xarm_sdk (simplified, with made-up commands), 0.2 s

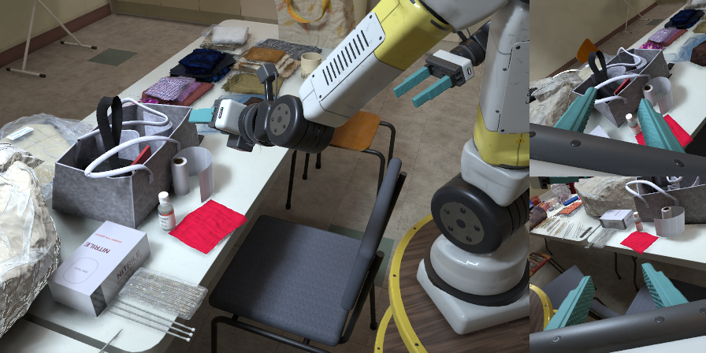R 520 27 310, -11 90 -43, 99 5 -13, 67. L 403 518 385, 85 35 -39, 10 -84 -54, 58. Camera -372 639 829, 78 -22 -59, -28 -96 -1
right.set_servo_cartesian([519.9, 26.6, 309.7, -162.7, -63.0, 77.5])
right.set_gripper_position(514)
left.set_servo_cartesian([402.7, 518.2, 385.3, -125.8, -48.3, -39.4])
left.set_gripper_position(447)

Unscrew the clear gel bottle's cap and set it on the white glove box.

right.set_servo_cartesian([514.1, 85.4, 287.1, -164.6, -62.5, 76.1])
right.set_gripper_position(493)
left.set_servo_cartesian([424.9, 529.5, 369.7, -123.9, -25.5, -51.7])
left.set_gripper_position(387)
